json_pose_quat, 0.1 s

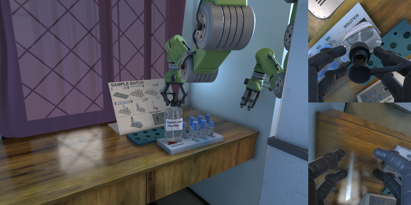R 357 -350 921, 18 9 -98, -39 92 1, 41, tips 19 -29 146, 18 29 147, -18 29 146, -18 -29 146. L 442 57 965, 0 0 -100, 66 75 0, 40, tips 19 28 146, 18 -28 146, -18 -28 146, -18 28 147. Base. Camera -331 592 1206, 85 -47 -25, -48 -88 1
{"right": {"position": [0.357, -0.350, 0.921], "rotation": [0.098, -0.198, 0.975, 0.024], "gripper": 0.041, "thumb": [0.019, -0.029, 0.146], "index": [0.018, 0.029, 0.147], "middle": [-0.018, 0.029, 0.146], "ring": [-0.018, -0.029, 0.146]}, "left": {"position": [0.442, 0.057, 0.965], "rotation": [0.001, -0.355, -0.935, 0.000], "gripper": 0.040, "thumb": [0.019, 0.028, 0.146], "index": [0.018, -0.028, 0.146], "middle": [-0.018, -0.028, 0.146], "ring": [-0.018, 0.028, 0.147]}, "base": [0.000, 0.000, 0.000]}

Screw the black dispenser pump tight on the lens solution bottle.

{"right": {"thumb": [0.019, -0.028, 0.146], "index": [0.018, 0.028, 0.146]}, "left": {"position": [0.445, 0.065, 0.965], "rotation": [0.002, -0.119, -0.993, 0.000], "ring": [-0.018, 0.027, 0.147]}}
